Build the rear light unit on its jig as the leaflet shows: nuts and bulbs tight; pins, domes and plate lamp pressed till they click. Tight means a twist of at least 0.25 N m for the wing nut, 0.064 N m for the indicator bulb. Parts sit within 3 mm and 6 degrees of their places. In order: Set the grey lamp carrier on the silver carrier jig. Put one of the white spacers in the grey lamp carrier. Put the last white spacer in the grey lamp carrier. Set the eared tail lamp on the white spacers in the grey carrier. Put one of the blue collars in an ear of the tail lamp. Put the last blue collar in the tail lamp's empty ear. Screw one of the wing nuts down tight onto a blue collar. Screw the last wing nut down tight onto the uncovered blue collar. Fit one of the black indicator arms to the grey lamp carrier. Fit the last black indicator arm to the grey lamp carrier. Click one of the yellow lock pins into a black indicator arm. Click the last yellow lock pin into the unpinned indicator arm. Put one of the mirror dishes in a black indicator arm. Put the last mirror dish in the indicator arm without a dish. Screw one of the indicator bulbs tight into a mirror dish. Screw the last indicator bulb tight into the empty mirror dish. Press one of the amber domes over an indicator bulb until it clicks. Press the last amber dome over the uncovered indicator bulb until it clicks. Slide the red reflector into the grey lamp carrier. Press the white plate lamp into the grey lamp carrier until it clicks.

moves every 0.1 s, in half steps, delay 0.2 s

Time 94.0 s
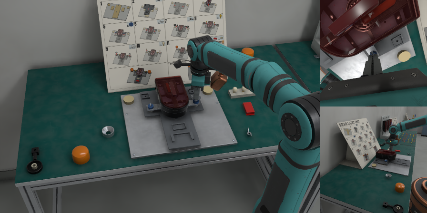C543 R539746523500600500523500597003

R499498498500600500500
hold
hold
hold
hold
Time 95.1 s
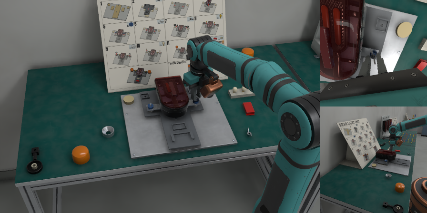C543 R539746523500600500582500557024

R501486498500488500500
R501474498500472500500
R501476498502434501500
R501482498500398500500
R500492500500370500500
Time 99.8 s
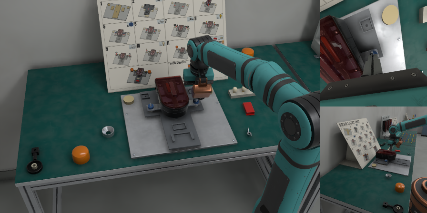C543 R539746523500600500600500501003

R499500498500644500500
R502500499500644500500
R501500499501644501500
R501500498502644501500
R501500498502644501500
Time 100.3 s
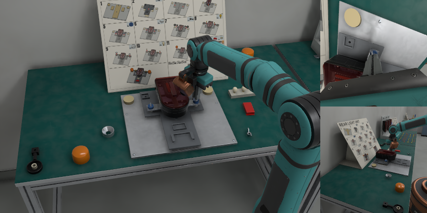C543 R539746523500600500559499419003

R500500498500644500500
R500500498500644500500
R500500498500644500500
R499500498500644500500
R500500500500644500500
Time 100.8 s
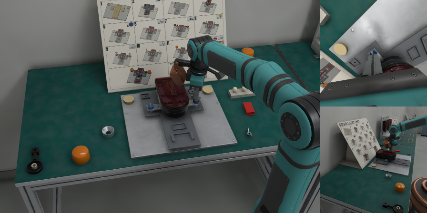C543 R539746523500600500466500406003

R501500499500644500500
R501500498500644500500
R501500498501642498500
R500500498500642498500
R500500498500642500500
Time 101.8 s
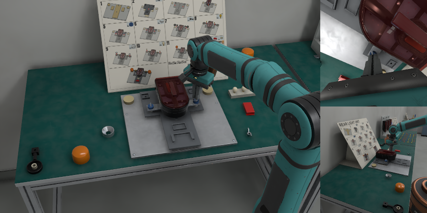C543 R539746523500600500425500567003

R501500498500644500500
R500500498500642500500
R500500498500642500500
R500500498500642500500
R499500498500636500500
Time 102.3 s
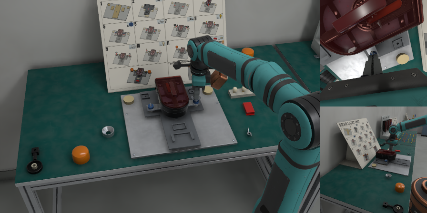C543 R539746523500600500514500599003

R500500500500600500500
R502500499498558501500
hold
hold
hold
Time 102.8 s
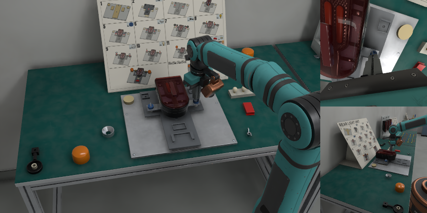C543 R539746523500600500580500560003

hold
R501500498500500500521
hold
hold
hold
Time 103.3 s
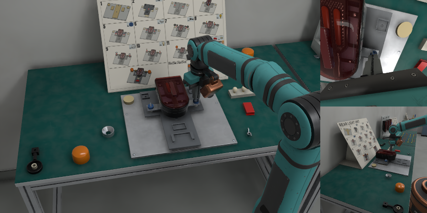C543 R539747523500600500583500556014

R501496498500498500500
R501484498500488500500
R500474500500472500500
R501476498500436500500
R500484497500398500500
R500492497501370501500
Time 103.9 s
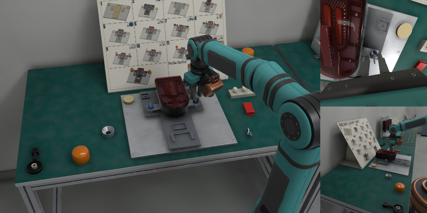C543 R539745523500600500579500561024

R499494498501356502500
R502496499503352501500
R502498499502350499500
R502498498502350500500
R500498498500348500500
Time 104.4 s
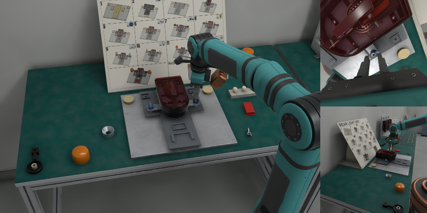C543 R539743523500600500510500599024

R501498498500348500500
R501498498500350500500
R501498499500350500500
R502498499500350500500
R500498500501350502500
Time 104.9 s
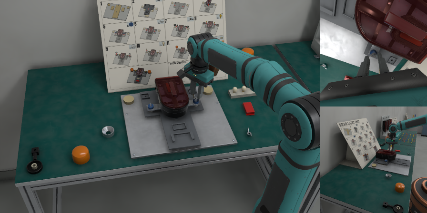C543 R539744523500600500420500560024

R500498498500350502500
R500496498500350502500
R500496498500350500500
R501498498500348500500
R501498498500348500500
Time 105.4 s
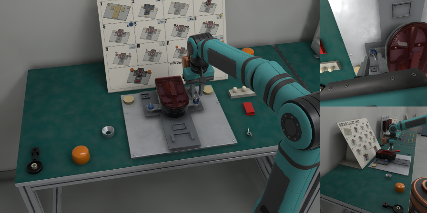C543 R539744523500600500407500463024

R501498499500350500500
R502498499501350502500
R502498499501350502500
R502498498500350500500
R502498498500350500500
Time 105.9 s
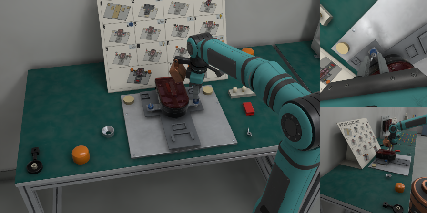C543 R539744523500600500484500401024

R501498498500350500500
R501498498500348500500
R501498498500348500500
R502498499499350498500
R502500499499358498500
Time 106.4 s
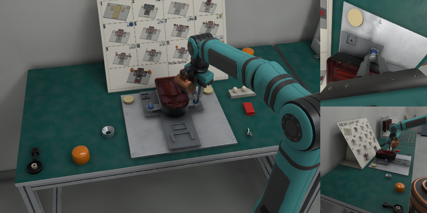C543 R539744523500600500576501436024

R499510498500396500500
R500522498500438500500
R500522498
hold
hold
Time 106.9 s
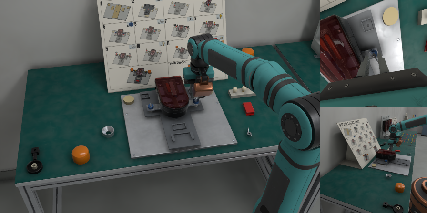C543 R539745523500600500599500514024

R500500498500500500476
hold
hold
hold
hold
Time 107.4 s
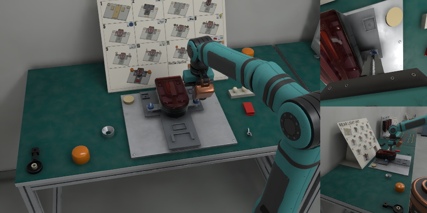C543 R539747523500600500598500518005

hold
R500498498500544500500
R500498498500588500500
R500498498500622500500
R500498498500636500500
R500498500500642500500
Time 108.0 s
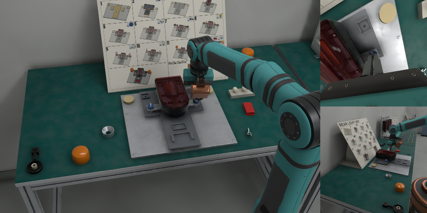C543 R539747523500600500600500492005

R500498500500644500500
R502498499503644501500
R501498499503644500500
R501498498502644501500
R501498498500642500500
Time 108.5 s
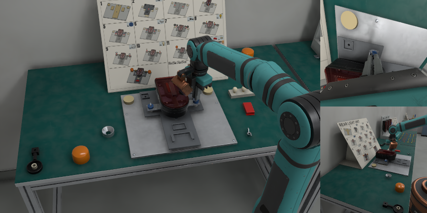C543 R539747523500600500551500414005

R500498498500644500500
R500498498500644500500
R500498498502644500500
R500498500502644499500
R502498499502642499500
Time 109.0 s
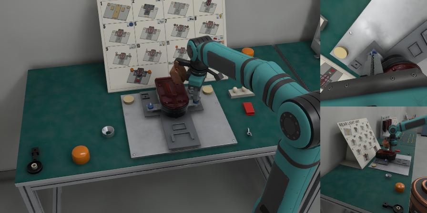C543 R539747523500600499457499410005

R501498499500644500500
R501498498500644500500
R501498498500644500500
R500498498500644498500
R502498498500644498500
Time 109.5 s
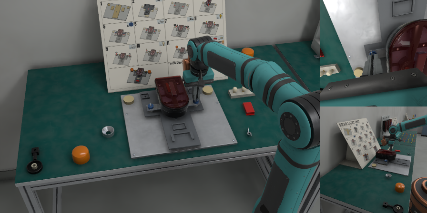C543 R539747523500600499401500485005

R502498500500644498500
R502498499500644500500
R502498499500642500500
R501496499501642499500
R501496498501644498500
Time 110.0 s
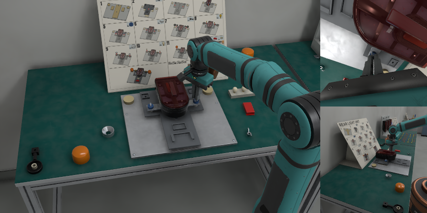C543 R539747523500600500432500574005

R501496498500644500500
R501496498500644500500
R500498498498644500500
R502498498498644500500
R501498497500636500500
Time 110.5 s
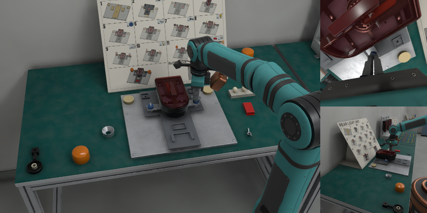C543 R539747523500600500523500597005

R502498499500600500500
R502498499500558500500
hold
hold
hold
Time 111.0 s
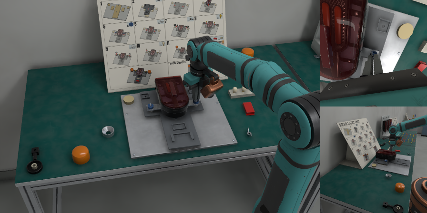C543 R539747523500600500581500558005

hold
R501498498500500500519
hold
hold
hold
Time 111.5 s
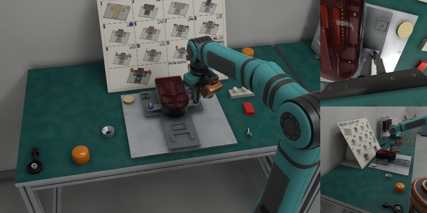C543 R539747523500600500582500557023

R501494498
R501484498500490500500
R501474498500474500500
R501476498500440500500
R501484498500406500500
R501492499500380500500
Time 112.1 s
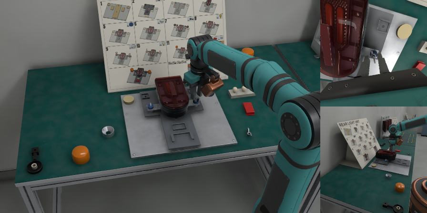C543 R539745523500600500578500563024

R500496500501368502500
R499496498501364502500
R499496498500364500500
R502498498500364500500
R502498498500364500500
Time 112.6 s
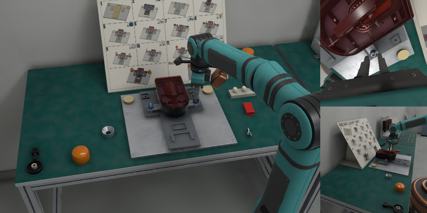C543 R539744523500600500507500600024

R502498498502362500500
R501498498502362501500
R501498498502362501500
R500498497500364500500
R500498497500364500500
